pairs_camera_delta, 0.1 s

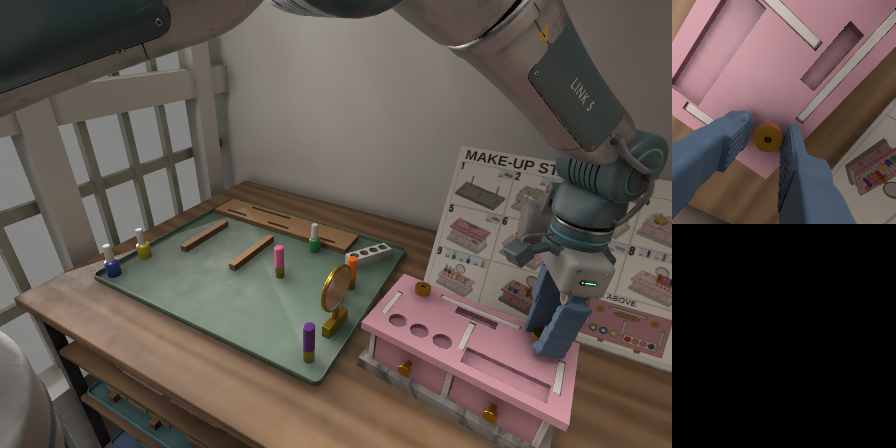R 289 147 526, -3 87 49, 19 -47 86, 32. Base. Camera 483, 4 -87 -49

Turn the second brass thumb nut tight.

position x=-8 y=-1 z=-1 rotation rx=+1.2 ry=-27.1 rz=-15.2 grip=+1
